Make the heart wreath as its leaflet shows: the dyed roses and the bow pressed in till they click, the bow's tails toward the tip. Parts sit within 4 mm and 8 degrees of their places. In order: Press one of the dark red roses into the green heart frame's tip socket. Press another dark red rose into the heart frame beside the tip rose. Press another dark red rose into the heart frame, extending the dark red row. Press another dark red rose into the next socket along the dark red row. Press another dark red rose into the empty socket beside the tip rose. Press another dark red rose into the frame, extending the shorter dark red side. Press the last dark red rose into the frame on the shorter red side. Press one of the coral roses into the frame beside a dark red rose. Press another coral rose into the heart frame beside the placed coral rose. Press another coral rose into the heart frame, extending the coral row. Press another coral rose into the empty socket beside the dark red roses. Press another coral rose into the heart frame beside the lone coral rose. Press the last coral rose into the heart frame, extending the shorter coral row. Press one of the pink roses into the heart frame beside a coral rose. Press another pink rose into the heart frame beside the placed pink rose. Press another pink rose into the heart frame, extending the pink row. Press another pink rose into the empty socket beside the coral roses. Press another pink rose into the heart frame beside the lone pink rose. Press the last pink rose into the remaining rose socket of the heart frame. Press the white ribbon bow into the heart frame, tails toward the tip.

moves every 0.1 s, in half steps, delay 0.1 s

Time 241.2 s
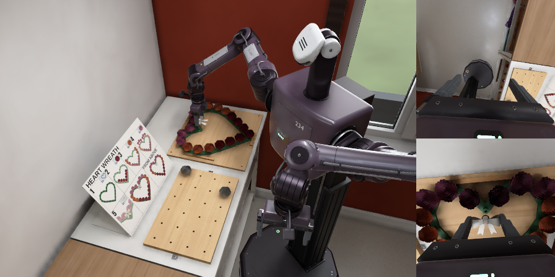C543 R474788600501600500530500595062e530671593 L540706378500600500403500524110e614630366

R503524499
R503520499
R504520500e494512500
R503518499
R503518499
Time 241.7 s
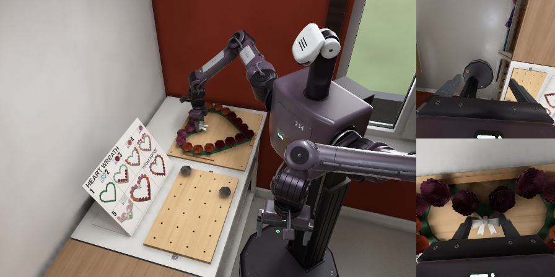C543 R474795600500600500530500595062e527673592 L540706377500600500403500524110e614630366

R503520499
hold
hold
hold
R503510499500500500510
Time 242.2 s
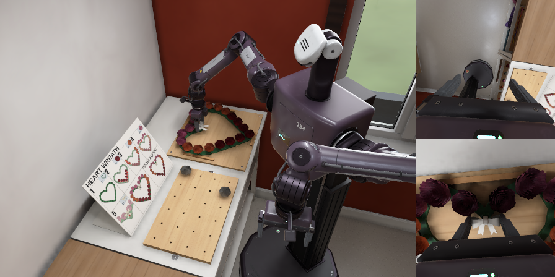C543 R474795600500600500530500595062e527674592 L540706377500600501403500524110e614630366

R503500499
R503498499
hold
hold
R504492500
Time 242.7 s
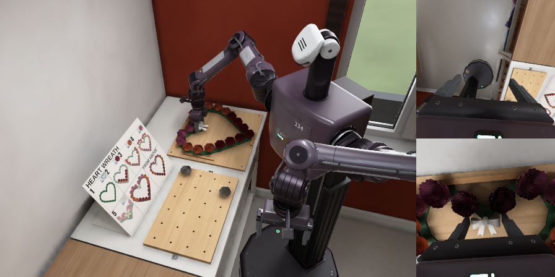C543 R474795600500600500530500595072e528673592 L539706378500600500403500524110e614630366

R503482499
R503466499500500500538
R503440499
R504414495e541480505
R509404478e548478503
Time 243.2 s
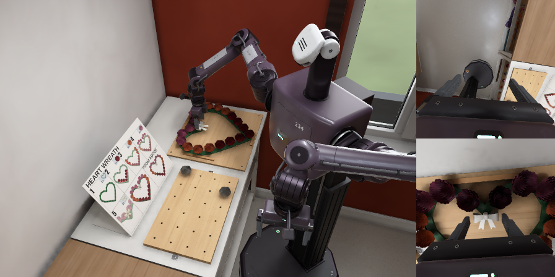C543 R474785600500600500530499595072e535669593 L539706378500600500403500524110e614630366

R513410456e547476501
R520434431e539484500
R524460409e523496500
R526482399e513502501
R526496399e502504501
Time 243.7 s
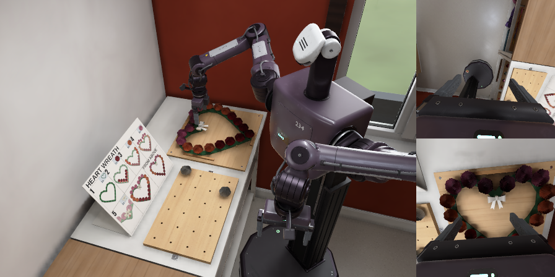C543 R478767583500600501530499595110e544666593 L540706377500600500403500524110e614630366

R524500415e493506502
R519498434e491506501
R512498458
R509498478
R506500490
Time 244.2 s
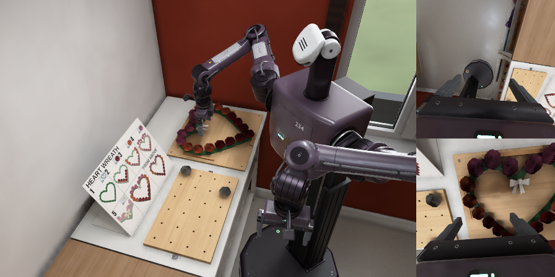C543 R483767564500600501530499595110e543667594 L540706377500600500403500524110e614630366

R504500495
hold
hold
hold
hold
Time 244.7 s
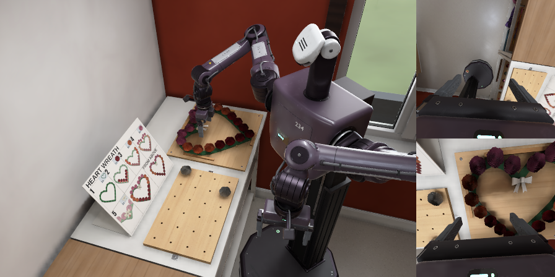C543 R483767563500600500530500595110e543667594 L540706378500600500403500524110e614630366

hold
hold
hold
hold
hold
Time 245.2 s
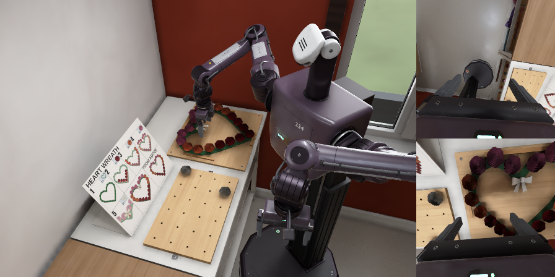C543 R483767563500600500530500595110e543667594 L540706378500600500403500524110e614630366

done
